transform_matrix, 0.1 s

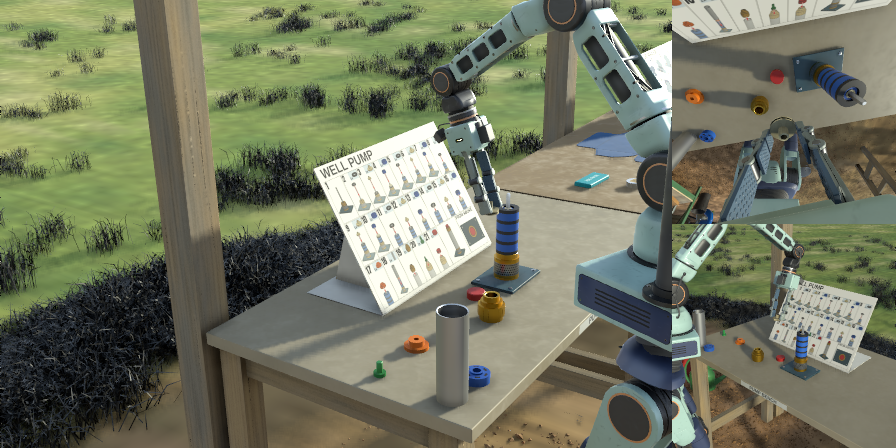R 477 40 1041, -31 -14 -94, 44 -90 -2, 41. Base. Camera -872 1195 1656, 81 -46 -35, -51 -86 -4
matrix: 0.841 0.443 -0.311 0.477 0.422 -0.896 -0.136 0.040 -0.339 -0.017 -0.941 1.041; gripper: 0.041
base: 0.000 0.000 0.000

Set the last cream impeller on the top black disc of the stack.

matrix: 0.835 0.459 -0.303 0.504 0.432 -0.889 -0.153 -0.004 -0.340 -0.003 -0.941 1.052; gripper: 0.032
